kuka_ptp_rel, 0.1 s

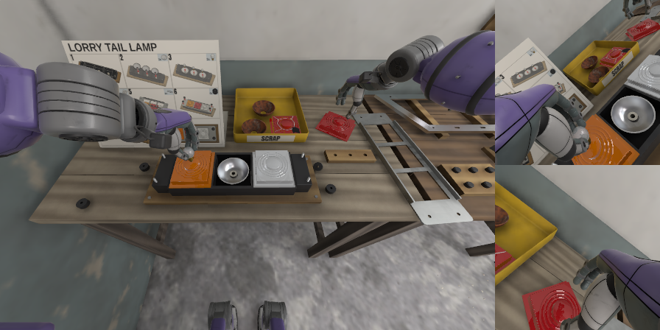R joints 114 52 -100 74 -103 45 -154, 652 -325 68, 0 0 -100, 100 5 0, 56, tips 15 11 124, 24 82 125, 6 82 125, -10 40 66. L joints 137 60 -119 140 53 -61 76, 423 141 118, 1 -1 -100, -96 26 -1, 15, tips 16 -33 124, 24 -63 125, 7 -64 125, -10 -43 56. Torso joints 441. Base. Head 0 54. Camera 155 0 434, 58 0 -81, 0 -100 0

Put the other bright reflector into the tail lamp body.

R: PTP_REL {A1 -0.03, A2 -0.01, A3 0.00, A4 -0.09, A5 0.08, A6 -0.04, A7 -0.09}
R: GRIP(56.1)
L: PTP_REL {A1 0.49, A2 4.50, A3 -0.38, A4 -0.06, A5 0.63, A6 0.09, A7 -3.68}
L: GRIP(0.3)
L: SET_thumb({thumb_x -0.4, thumb_y -2.5, thumb_z -1.5})
L: SET_index({index_x -0.6, index_y 1.2, index_z -1.0})
